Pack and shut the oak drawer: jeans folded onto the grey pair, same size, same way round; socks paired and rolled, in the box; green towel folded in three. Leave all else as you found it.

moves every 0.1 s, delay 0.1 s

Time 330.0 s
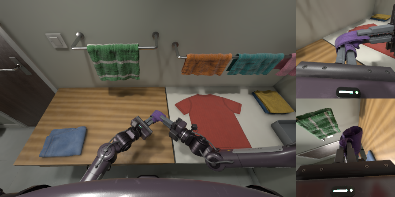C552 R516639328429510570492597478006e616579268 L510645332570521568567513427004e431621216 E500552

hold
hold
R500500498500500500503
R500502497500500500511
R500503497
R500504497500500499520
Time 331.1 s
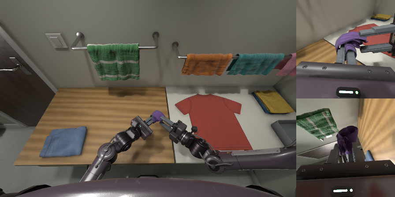C552 R517643326429510570492597478035e616581267 L510645333570521568567514427004e431621216 E500552

R503507493500500500505
R504506493
R505504492499500499505
R507501491497499497500
R511497490495498495505
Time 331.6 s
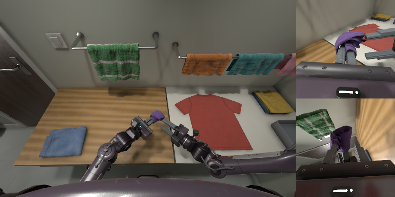C552 R520646323429513569494597476045e617581265 L510645333570521568567514427004e431621216 E500552

R515494488494498494500
R516492488494498494505
R513491490494498494500
R509491493493498493504
R504490497491497491500
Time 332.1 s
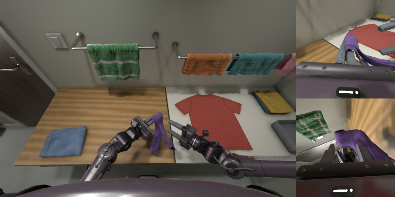C552 R528642318429529564506593464059e625567257 L510645333570521568567514427004e431621217 E500552

R500488500490496490504
R498485503489496489500
R498483505489496488504
R498482506488496488500
R498483506488497489504
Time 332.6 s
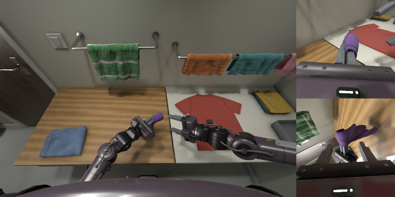C552 R527634320434555550527581447067e629556251 L510645333570521568567514427004e431621217 E500552

R499485507488497488500
R498487508488496488504
R498490509489496488500
R498493508489496488500
R497496507488496488500
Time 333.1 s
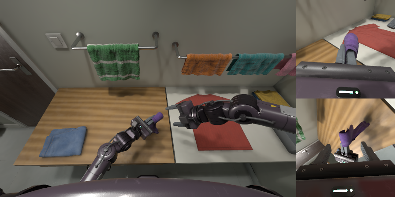C552 R527628325445577532546560435075e625552263 L510645333570521568567514427004e431621216 E500552

R496499507488497488504
R494500508488497488500
R492500508488496488500
R490500508489496489500
R489500509489497489504
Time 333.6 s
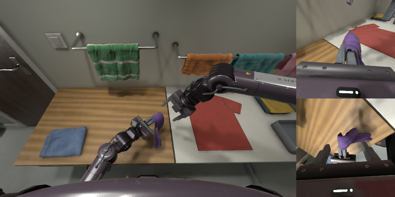C552 R524628330462592510561533428079e612546285 L510645333570521568567514427004e431621216 E500552

R488500509489497488500
R487500510489496488500
R486501510489496488500
R487501509489497489500
R492500505e468492514
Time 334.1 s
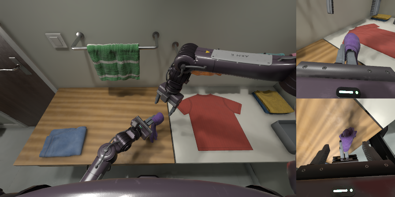C552 R518628336483598487570502428083e587542303 L510645332570521568567514427004e431621216 E500552

R497499501498500498503
hold
hold
hold
hold
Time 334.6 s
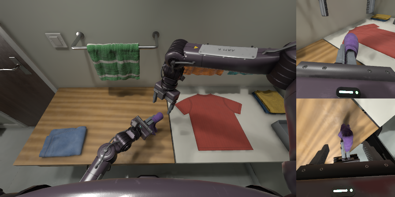C552 R517628336485598485570500428086e584540304 L510645332570521568567514427004e431621216 E500552

hold
hold
hold
hold
hold
